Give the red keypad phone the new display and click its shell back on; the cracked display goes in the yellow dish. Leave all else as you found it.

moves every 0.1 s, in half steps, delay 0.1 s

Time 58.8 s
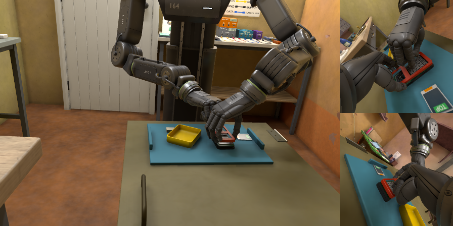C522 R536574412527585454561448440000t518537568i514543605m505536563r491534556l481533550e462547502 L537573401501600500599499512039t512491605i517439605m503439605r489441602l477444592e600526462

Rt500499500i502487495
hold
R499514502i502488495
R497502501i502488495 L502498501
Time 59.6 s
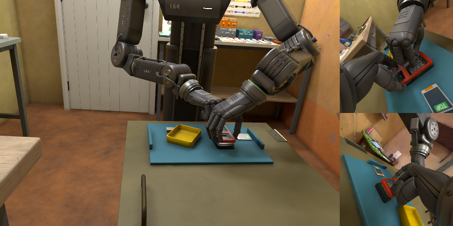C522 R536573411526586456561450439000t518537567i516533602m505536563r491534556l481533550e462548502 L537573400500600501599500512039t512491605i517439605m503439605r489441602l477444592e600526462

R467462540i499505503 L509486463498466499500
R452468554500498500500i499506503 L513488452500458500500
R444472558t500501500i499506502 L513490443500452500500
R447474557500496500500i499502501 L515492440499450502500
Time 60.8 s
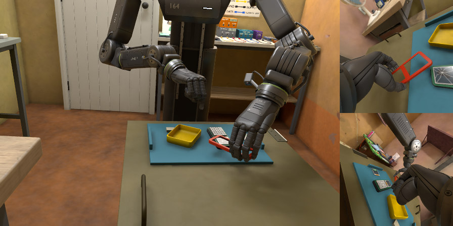C522 R524563423526586456563450440000t518537568i515540605m505536563r491534556l481533550e448548511 L543570376500600501570500572039t511491605i517439605m503439605r489441602l477444592e595524458

L515506440498450499500
L513512445498454499500
L511524457498464499500
L508538473t502471494m501510497
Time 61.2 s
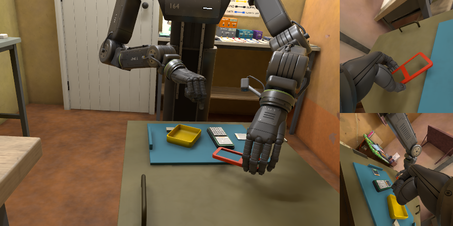C522 R524563423526586456563450440000t518537568i515540605m505536563r491534556l481533550e448548511 L546571367500600501548500588039t510491605i517440605m503439605r489441602l477444592e588522454

L504544489
L501540496
L499528502t501485499i500508499m500505499r500502500
L499516502t499500500i499500500m499500500r500500501
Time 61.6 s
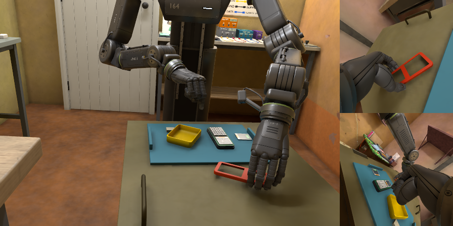C522 R524563424526586456563450440000t518537568i515540605m505536563r491534556l481533550e448548511 L547577363500600500540500592039t510491605i518440605m504439605r489441602l477444592e584522453

Lt500501500i500499500m499499500r500499500l500499500
R499500502 Lt500501500i500498500m500498500r500498500l500498500
Lt500501500i500497500m500497500r500497499l500497500
Lt500501500i500496500m500496500r500497500l500496500
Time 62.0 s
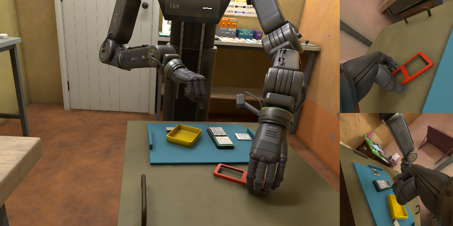C522 R524563424526586456563450440000t518537568i515540605m505536563r491534556l481533550e448548511 L547578363500600499540501592043t510495605i517439605m503438605r489440603l477444592e583522453

Lt501505499i500486500m500487500r500488500l500487500
Lt502505500i500484500m500485500l500483500
Li500483500m500486500r501491500
Lt502499500i500487499m500490500
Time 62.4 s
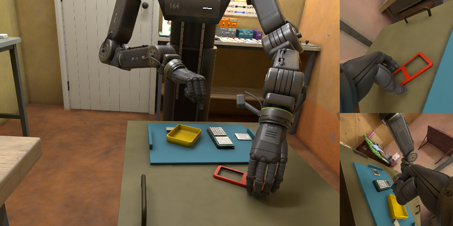C522 R524563424526586456563450440000t518537568i515540605m505536563r491534556l481533550e448548511 L547578363500600499540501592055t511498604i517432605m503429605r489430603l476431592e583522453

L499498502t501496500i500497499m500497500
L499486504t501486500i500510500m500504500
L499470502t501476499i500518500m500509500
L499454502t502473497i500518500m500511500
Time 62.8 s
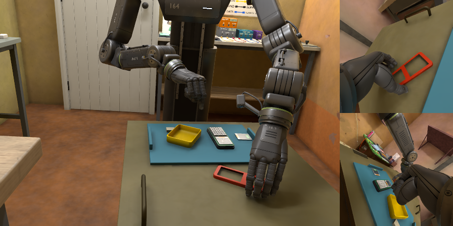C522 R524563424526586456563450440000t518537568i515540605m505536563r491534556l481533550e448548511 L547578363500600500540500592059t513496604i517424605m503424605r490427603l477425592e583522453

L501448503t500506500i500497501m500500501
L501448504
L499458504i500489500
hold
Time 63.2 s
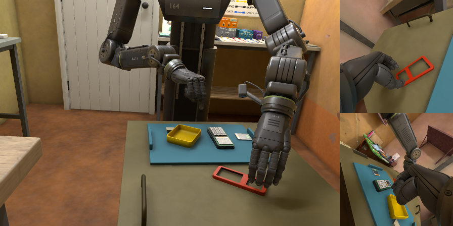C522 R524563424526586456563450440000t518537568i515540605m505536563r491534556l481533550e448548511 L547572363500600500540500592043t513486605i518431606m503429605r490427603l477425592e586521453

L499486502
hold
hold
hold
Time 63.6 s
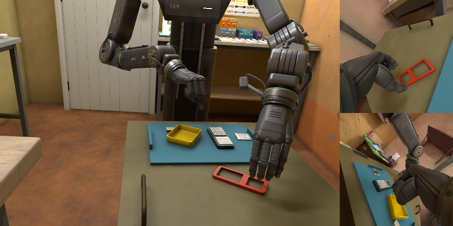C522 R524563424526586456563450440000t518537568i515540605m505536563r491534556l481533550e448548511 L547568363500600500540500592054t513494605i518427605m503427606r490427603l477425592e587521453

hold
hold
L499498504
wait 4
Lt500502500i500498500m500504499r500501499
Lt500507501i498492501m500516491r500514496l501506501
Lt500512500i497489500m501532475r501531483l504527498
Lt500514499i496490499m502531462r502537464l506542480
